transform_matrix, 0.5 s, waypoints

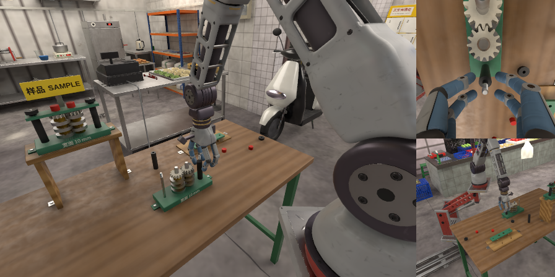R 553 -377 82, -1 -1 -100, 67 -74 0, 34, tips 18 -25 146, 18 25 146, -18 24 146, -18 -24 146. Base. Camera 501 223 516, 5 -87 -49, -100 -5 -2
matrix: 0.741 0.672 -0.010 0.553 0.672 -0.741 -0.006 -0.377 -0.012 -0.002 -1.000 0.082; gripper: 0.034; thumb: 0.018 -0.025 0.146; index: 0.018 0.025 0.146; middle: -0.018 0.024 0.146; ring: -0.018 -0.024 0.146
base: 0.000 0.000 0.000

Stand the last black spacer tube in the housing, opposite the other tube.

matrix: 0.741 0.672 -0.010 0.575 0.672 -0.741 -0.006 -0.385 -0.011 -0.003 -1.000 0.154; gripper: 0.035; index: 0.018 0.025 0.147; middle: -0.018 0.023 0.146; ring: -0.018 -0.025 0.146
